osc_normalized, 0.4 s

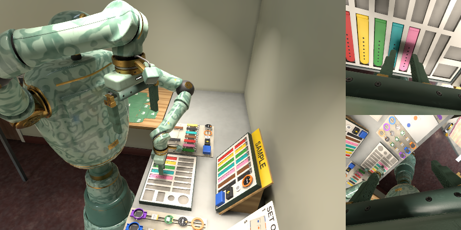R 464 -158 583, 3 0 -100, -10 -99 -1, 110. L 313 125 58, 0 0 -100, 40 -92 0, 31. Base. Camera 790 -491 885, -46 70 -55, 83 55 -1

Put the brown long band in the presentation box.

[0.000, 0.000, 0.000, 0.000, 0.000, 0.000, -1.00, -0.057, 0.489, 0.169, 0.000, 0.000, 0.000, 0.44, 0.000, 0.000, 0.000]
